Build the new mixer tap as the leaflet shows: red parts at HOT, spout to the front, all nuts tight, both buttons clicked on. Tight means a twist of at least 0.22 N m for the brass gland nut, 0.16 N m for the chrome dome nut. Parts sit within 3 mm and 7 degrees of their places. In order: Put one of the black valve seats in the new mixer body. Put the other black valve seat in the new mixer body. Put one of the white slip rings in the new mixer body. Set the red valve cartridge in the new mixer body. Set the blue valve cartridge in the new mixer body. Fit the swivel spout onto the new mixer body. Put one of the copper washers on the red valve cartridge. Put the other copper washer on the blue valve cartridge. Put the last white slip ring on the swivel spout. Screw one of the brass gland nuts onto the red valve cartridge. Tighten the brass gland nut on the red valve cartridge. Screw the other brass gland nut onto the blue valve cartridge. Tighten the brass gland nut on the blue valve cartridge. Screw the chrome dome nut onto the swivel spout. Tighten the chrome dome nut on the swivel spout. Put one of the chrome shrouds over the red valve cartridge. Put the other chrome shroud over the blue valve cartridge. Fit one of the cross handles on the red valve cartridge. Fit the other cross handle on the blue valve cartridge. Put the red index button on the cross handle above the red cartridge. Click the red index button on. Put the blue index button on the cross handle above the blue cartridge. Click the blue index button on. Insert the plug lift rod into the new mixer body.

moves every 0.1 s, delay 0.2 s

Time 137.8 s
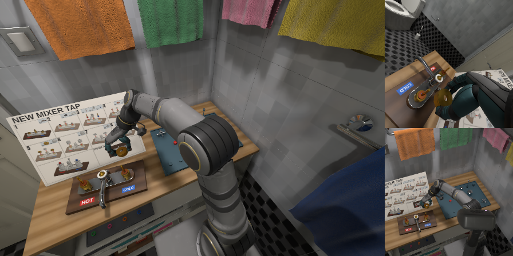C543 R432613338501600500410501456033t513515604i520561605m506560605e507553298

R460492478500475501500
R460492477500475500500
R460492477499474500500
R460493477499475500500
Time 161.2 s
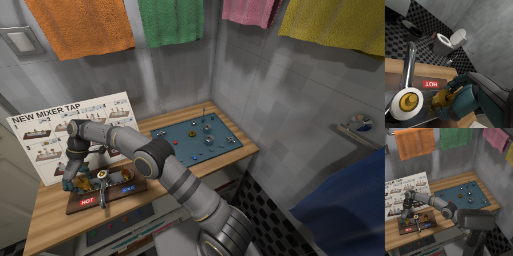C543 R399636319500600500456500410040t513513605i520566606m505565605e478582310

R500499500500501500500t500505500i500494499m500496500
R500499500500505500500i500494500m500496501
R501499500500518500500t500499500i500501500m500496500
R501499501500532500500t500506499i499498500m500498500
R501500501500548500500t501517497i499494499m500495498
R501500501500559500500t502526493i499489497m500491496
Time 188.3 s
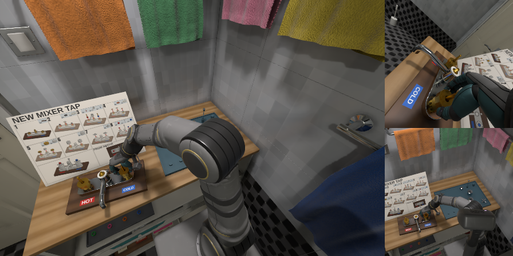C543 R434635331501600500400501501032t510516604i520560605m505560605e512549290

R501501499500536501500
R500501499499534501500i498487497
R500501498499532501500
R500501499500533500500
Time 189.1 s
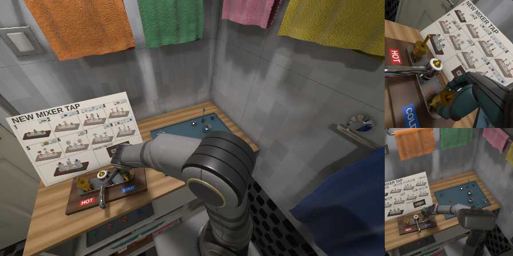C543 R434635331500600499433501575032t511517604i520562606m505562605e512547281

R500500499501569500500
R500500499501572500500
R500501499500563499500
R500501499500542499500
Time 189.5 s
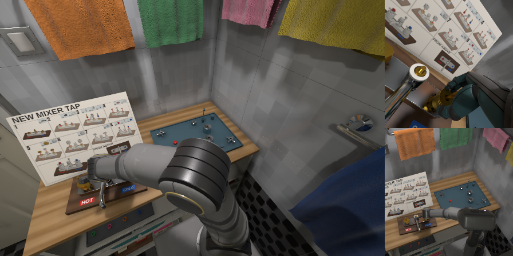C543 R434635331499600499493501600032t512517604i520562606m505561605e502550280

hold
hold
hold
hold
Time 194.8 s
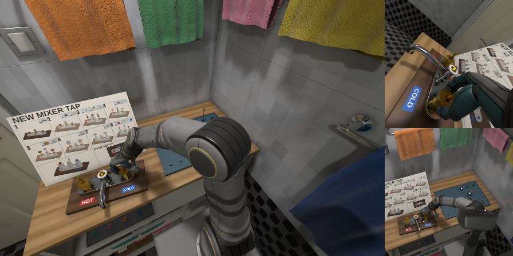C543 R434636331500600499401501510032t512516604i521560605m505562605e514549292

R501500500500536500500
R501500499500534500500e495499483
R501500499500533500500
R501500499500535500500
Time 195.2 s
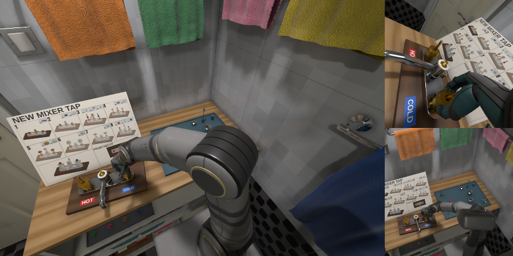C543 R434636331500600499417501556032t513517604i521561605m505562605e514547284

R501500500501544499500
R501500501501553499500
R501500501502562498500
R501499501502567499500
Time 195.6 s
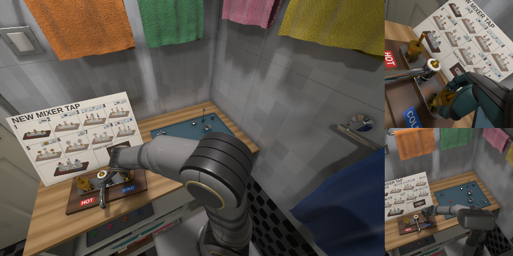C543 R434635331499600498449501586032t512518604i521561606m505563606e510548280

R501500500501570499500
R501499500501570499500
R501500499500554498500
R501500499500532498500
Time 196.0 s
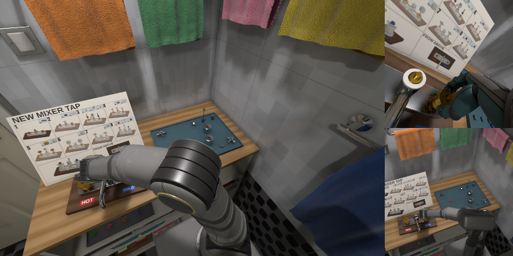C543 R434635331498600499512501599032t513517604i521561606m506562606e501550280

R501500499500513499500
hold
hold
hold
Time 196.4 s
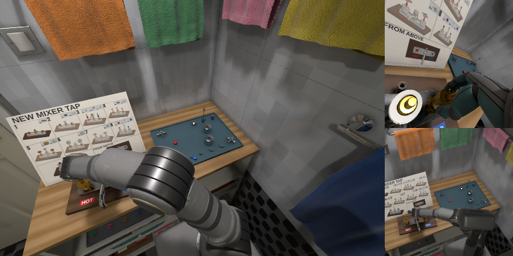C543 R434635331499600500548500588032t513517604i521561606m506562606e491556281

R501499500500500500500
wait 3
R500500500500495500500t502516496i498490498m500490497
R500500499500489499500t500505499i499497499m500497499
R500499499500472499500t500499500i500501500m500501500
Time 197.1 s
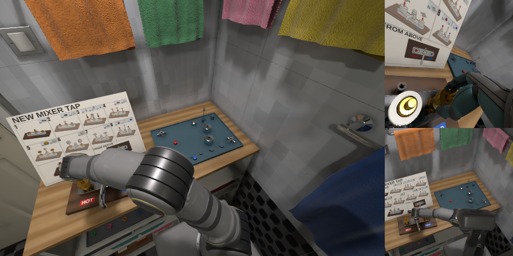C543 R434635331499600500549500587032t513517604i521561606m506562606e491556281

R500499500500454499500t499499500i500501500m500501500
R500499500500440500500t499498500i500501500m500501500
R501499500500434500500t499497500i500502500m500502500
R501499500500435500500t500496500i500503500m500504500
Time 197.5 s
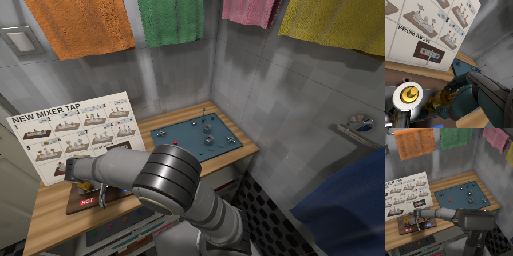C543 R434635331500600500528500596036t514515605i521563606m506564606e495553281

R501500500500438500500t500497500
R501500501500446501500t500499500m500501500
R500499501500454501500m500499500
R500498502501461501500t499501500
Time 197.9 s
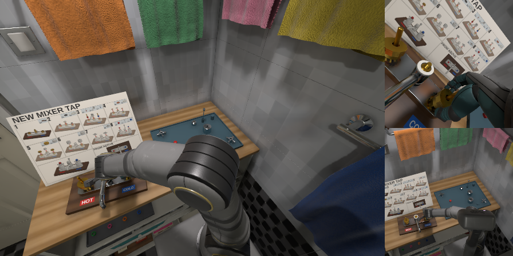C543 R434636331501600499451501587043t513512605i520566606m506568606e511548281

R500498502501465500500i500499500
R501499503501466500500e506501513
R500500502500465500500
R500500502500463501500
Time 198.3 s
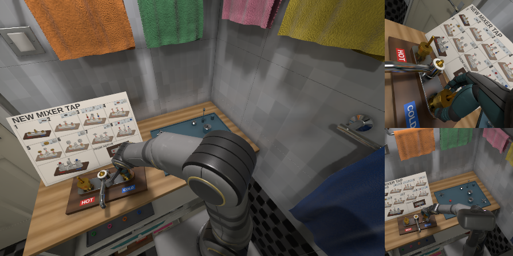C543 R434635331501600499419501558041t513512605i520566606m506566606e513547283

R500499501500459501500e503504526
R499498501500451501500
R499498501500443501500
R499498501499436501500
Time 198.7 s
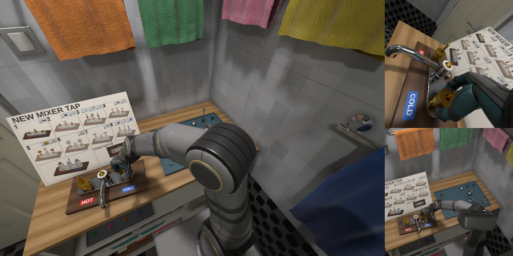C543 R434636331501600500402501521041t513512605i520566606m506566606e514548291

R500499501499434501500
R501500501500433501500
R502500502500438501500t500501500
R502501501500455500500
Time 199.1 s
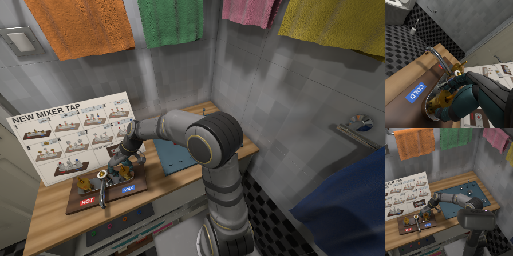C543 R434635331501600500407501462042t513512605i520566606m506566606e512553302

hold
Rt500501500
hold
R500499501
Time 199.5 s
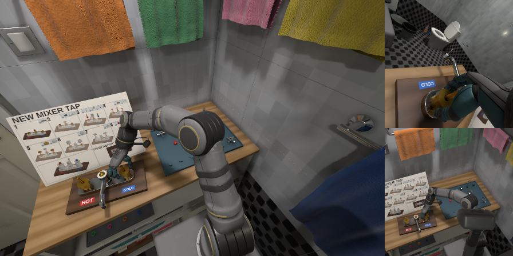C543 R434635331500600500443500418041t513512605i520566606m506566606e507561313

hold
hold
Ri500498500m500498500
R501500500500501500500t500505500i500494500m500494500
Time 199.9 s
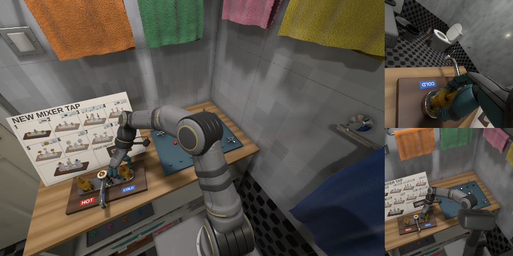C543 R434635331500600500443500418041t513513605i520565606m506566606e507561313

R501500500500504500500
R501500500500516500500t500505500i500494500m500494500
R501499500500530500500i499496499m500497499
R501500500500547500500t501514497i499492498m500494497
R501500501500559500500t503523494i498489497m499490496
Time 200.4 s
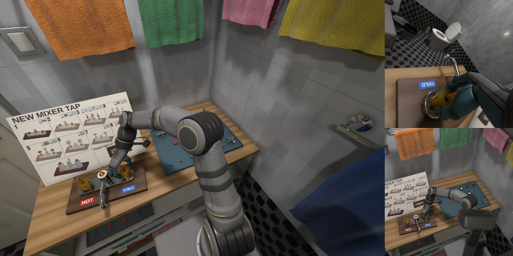C543 R434635331500600500437500423034t512514605i521561606m506561606e509559311

R501500501500567500500t504526493i498488497m499489496
R501499501500569500500t504526493i498487497m499488497
R501499500500562501500
R501499500500552501500t505526493i498486497
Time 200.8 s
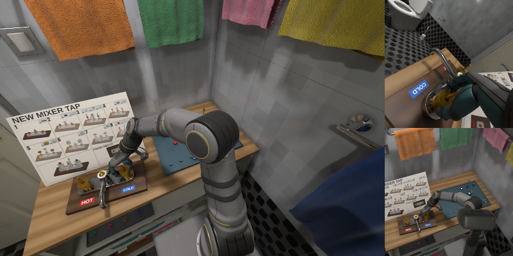C543 R434636331501600500403501475032t511516604i520561605m505560605e514551297

R501500500500544501500m500488496
R501500500500539500500
R500500499500537500500
R500500499500534500500e494499482
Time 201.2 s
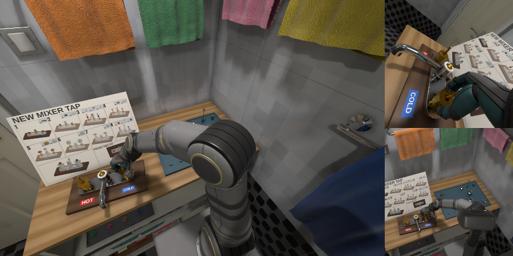C543 R434636331500600499404501529032t512517605i520561606m505560606e515548288

R500500499500533500500
R500500499500535500500
R500500499500544499500
R500500500501552499500
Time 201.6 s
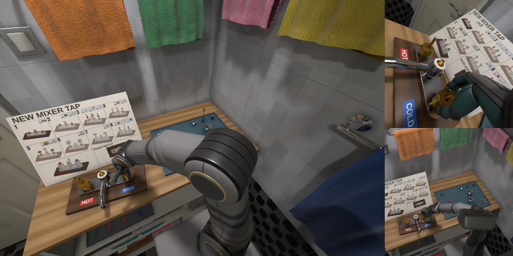C543 R434636331500600499422501563032t512517604i520561606m505561606e513547283

R499500500502561499500
R499499501502567499500
R499499500501570499500
R499499500501570499500
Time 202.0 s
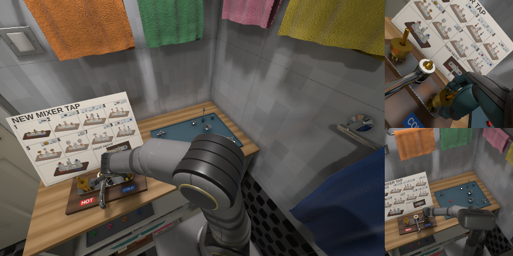C543 R434635331499600499473501596032t512517605i520562606m505561606e505549281

R499500500500554498500
hold
R500499500500513499500
R500499500
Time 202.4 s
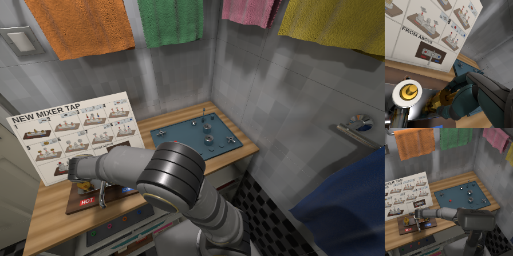C543 R434635331499600500542501591032t511517605i520561606m505561606e492555282

hold
hold
R499500500500496499500t503515497i499490498m500492498
R499500500500490499500t500503500i500498500m500499500
